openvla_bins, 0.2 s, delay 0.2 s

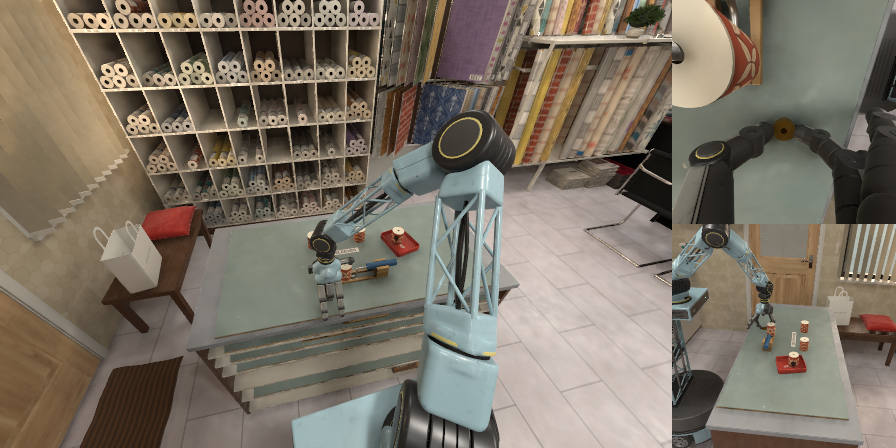R -33 254 966, 0 77 64, 22 62 -75, 24, tips 0 -25 175, 30 106 171, 0 22 177, -30 109 170. Base. Camera 1692, 0 -76 -64

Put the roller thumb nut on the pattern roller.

129 109 114 129 112 114 15 128 128 128 128 126 129 128 128 128 128 127 128 128 128 128
